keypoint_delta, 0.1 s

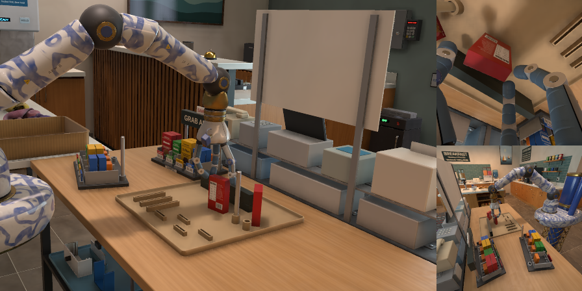R 2 387 1177, 0 100 0, -74 0 68, 57, tips 0 -78 147, 13 8 147, -13 7 146. Base. Camera 491, 1 25 97, 100 -5 0

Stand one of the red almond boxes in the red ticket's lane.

R500503500501499500501499500i500500500m499500500
